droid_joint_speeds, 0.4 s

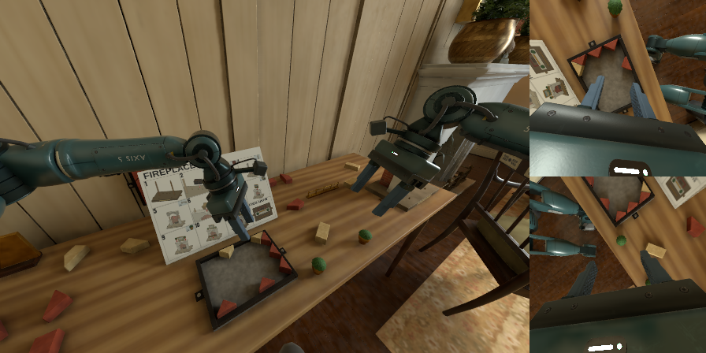R joints 104 50 -89 93 -58 88 -58, 459 -179 284, -10 41 -91, 97 24 0, 74. L joints 102 45 -96 113 -73 71 -24, 409 93 208, 0 -34 -94, -100 0 0, 45. Torso joints 332. Base. Camera 118 12 532, 85 11 -52, 13 -99 0

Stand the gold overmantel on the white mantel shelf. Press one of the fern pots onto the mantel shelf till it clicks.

[0.00, 0.00, 0.00, 0.00, 0.00, 0.00, 0.00, 0.33, 0.00, 0.00, 0.00, 0.00, 0.00, 0.00, 0.01, 0.59, 0.000, -0.017, 0.065, -0.050]
